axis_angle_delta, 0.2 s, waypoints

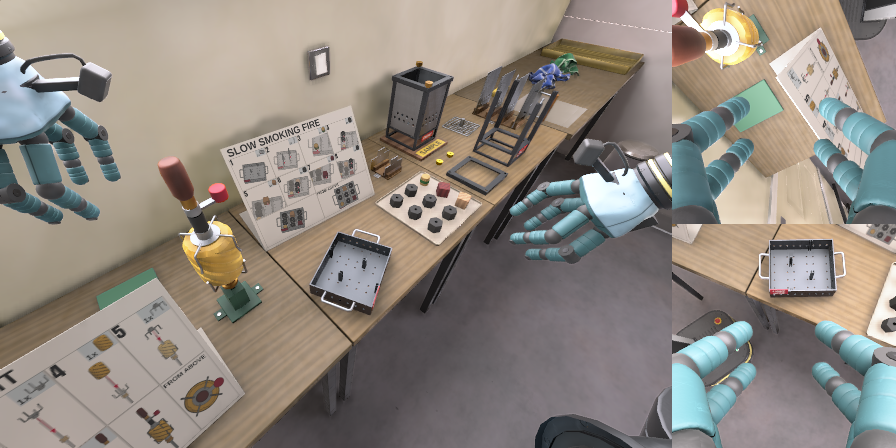R 347 -363 369, 34 48 -81, 82 -58 0, 45, tips 19 -31 131, 19 31 131, -19 31 131, -19 -31 131. L 437 211 479, 0 0 -100, -100 5 0, 50, tips 18 33 131, 19 -33 131, -19 -33 131, -19 33 131. Base. Head -13 47. Camera 130 -18 689, 67 -15 -73, -22 -98 0

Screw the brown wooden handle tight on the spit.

done
